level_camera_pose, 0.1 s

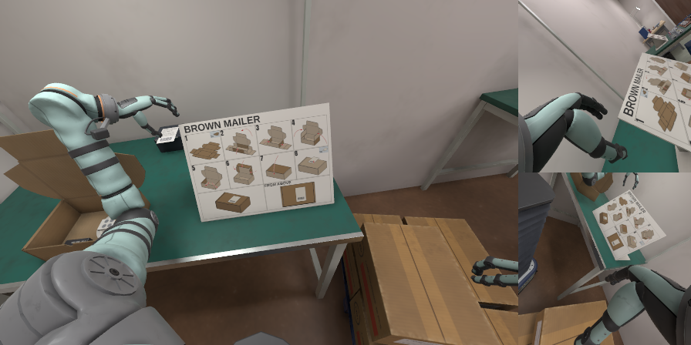R 356 392 71, 3 100 -3, -60 4 80, 81, tips 13 -16 101, 17 91 104, 3 94 103. L -282 257 479, 34 89 30, -63 45 -63, 59, tips 13 -3 105, 17 -75 105, 3 -75 105. Base. Head 34 35. Camera 1312, -8 70 71, 99 11 0
R589598268503600497440504580081t500500500i500500500m500500500 L430564370534589530437545437059t500500500i500500500m500500500 B500500500 E500500

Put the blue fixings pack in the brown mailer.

Rt501500500i500504498 L427572381523594526439535429060t500500499
